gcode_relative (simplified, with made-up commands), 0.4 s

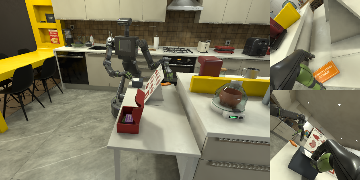R 447 199 822, -5 77 -63, -4 63 78, 1, tips 15 37 124, 20 53 125, 4 54 125, -12 53 122, -27 50 109. L 310 583 817, 0 -1 -100, -83 -55 1, 96, tips 15 11 123, 21 -102 125, 4 -105 125, -13 -105 122, -28 -103 103. Base. Camera 1888 654 1394, -87 -24 -43, -28 96 2

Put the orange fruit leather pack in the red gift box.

T1 G91 G1 X0.0 Y0.0 Z0.0 A0.0 B0.0 C0.0 S0.0
T2 G91 G1 X0.5 Y-3.5 Z-16.9 A0.0 B0.0 C0.0 S81.3
T2 M100 (thumb) 0.2 -6.8 0.2
T2 M100 (index) -0.2 1.6 0.9
T2 M100 (middle) 0.0 5.8 0.0
T2 M100 (ring) 0.0 6.7 0.0
T2 M100 (little) 1.0 5.0 3.0
